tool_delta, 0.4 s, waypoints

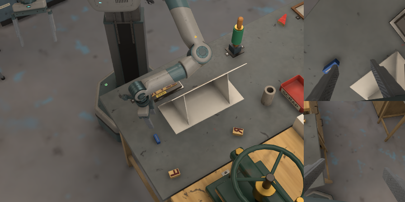R -542 1282 1144, 8 85 -53, -99 0 -15, 128. L -84 1748 1017, 19 98 -1, 10 -1 99, 70. Base. Camera 2682, -4 84 54, 100 5 0

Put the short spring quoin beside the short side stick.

R500500500500500500500 L470438516489495443500 B500500500
